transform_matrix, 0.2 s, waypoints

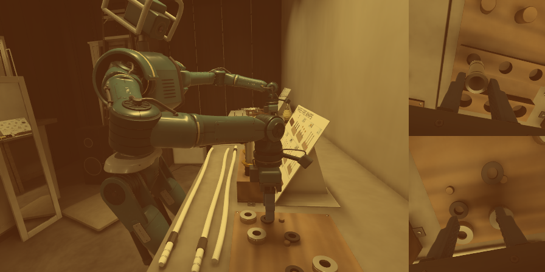R 444 -314 64, 0 1 -100, 1 -100 -1, 54. L 536 454 121, 1 0 -100, 0 -100 0, 34. Base. Camera 394 -874 388, -18 96 -23, 98 16 -7
right matrix: 1.000 0.010 0.004 0.444 0.010 -1.000 0.011 -0.314 0.004 -0.011 -1.000 0.064; gripper: 0.054
left matrix: 1.000 0.003 0.009 0.536 0.003 -1.000 0.000 0.454 0.009 0.000 -1.000 0.121; gripper: 0.034
base: 0.000 0.000 0.000

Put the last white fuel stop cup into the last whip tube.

right matrix: 1.000 0.010 0.004 0.443 0.010 -1.000 0.011 -0.314 0.004 -0.011 -1.000 0.063
left matrix: 1.000 0.002 0.007 0.521 0.002 -1.000 -0.007 0.424 0.007 0.007 -1.000 0.149; gripper: 0.000
